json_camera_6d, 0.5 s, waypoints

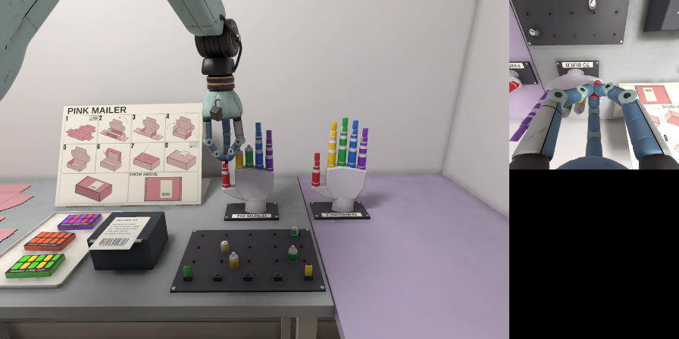R -68 -35 714, 3 93 37, -85 -17 50, 2, tips 0 -9 146, 7 4 146, -8 4 146. Base. Camera 400, -3 -93 -36
{"arm": {"position": [-0.068, -0.035, 0.714], "rotation": [-0.530, 0.326, -0.783, -0.847, -0.168, 0.504], "gripper": 0.002, "thumb": [0.000, -0.009, 0.146], "index": [0.007, 0.004, 0.146], "middle": [-0.008, 0.004, 0.146]}, "base": [0.000, 0.000, 0.000]}

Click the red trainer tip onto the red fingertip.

{"arm": {"position": [-0.076, -0.056, 0.743], "rotation": [-0.529, 0.329, -0.782, -0.848, -0.171, 0.502], "gripper": 0.000, "thumb": [0.000, -0.005, 0.144], "index": [0.001, 0.000, 0.142], "middle": [0.000, 0.001, 0.142]}, "base": [0.000, 0.000, 0.000]}
